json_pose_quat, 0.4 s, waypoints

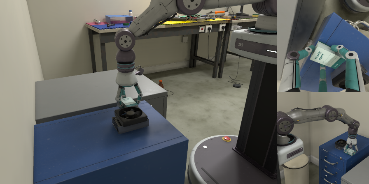R 534 -145 638, 0 0 -100, 0 100 0, 43, tips 0 -27 123, 25 14 123, -25 14 123. Camera 772 485 983, -37 -83 -41, -91 42 -2
{"arm": {"position": [0.534, -0.145, 0.638], "rotation": [0.000, 0.001, 1.000, 0.000], "gripper": 0.043, "thumb": [0.000, -0.027, 0.123], "index": [0.025, 0.014, 0.123], "middle": [-0.025, 0.014, 0.123]}}

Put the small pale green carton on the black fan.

{"arm": {"position": [0.533, -0.145, 0.661], "gripper": 0.028, "thumb": [0.000, -0.021, 0.121], "index": [0.015, 0.009, 0.120], "middle": [-0.015, 0.008, 0.120]}}
